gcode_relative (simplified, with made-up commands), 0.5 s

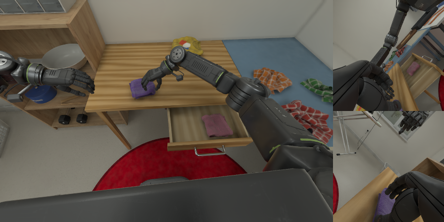R 563 26 857, -3 25 -97, -10 96 25, 40, tips 13 13 105, 18 66 105, 4 66 105, -10 66 102, -23 68 92. L 450 246 982, 8 -43 -90, 5 90 -43, 31, tips 13 -18 104, 18 -61 105, 3 -61 105, -11 -61 102, -23 -63 91. Base. Head -6 57. Camera 122 -5 1332, 54 -5 -84, -10 -100 0

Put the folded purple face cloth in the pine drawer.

T1 G91 G1 X3.2 Y0.0 Z-2.1 A0.0 B0.1 C0.0 S40.4
T2 G91 G1 X3.6 Y0.0 Z-1.7 A-0.1 B0.0 C0.0 S30.4
M100 (base) 64.4 0.0 0.0
